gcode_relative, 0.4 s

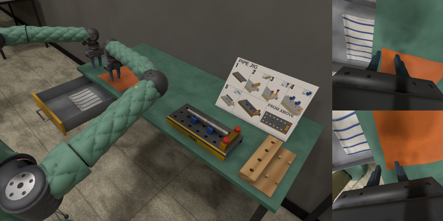R 853 107 938, 0 0 -100, 96 -28 0, 38. L 914 313 937, -1 0 -100, 96 -27 -1, 38. Base. Camera -26 -710 1665, 68 35 -64, 48 -87 4

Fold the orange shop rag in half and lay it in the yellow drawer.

T1 G91 G1 X83.4 Y-47.0 Z-3.4 A0.2 B-0.1 C-0.1 S44.3
T2 G91 G1 X84.8 Y-46.3 Z-4.1 A0.1 B0.1 C-0.3 S44.4
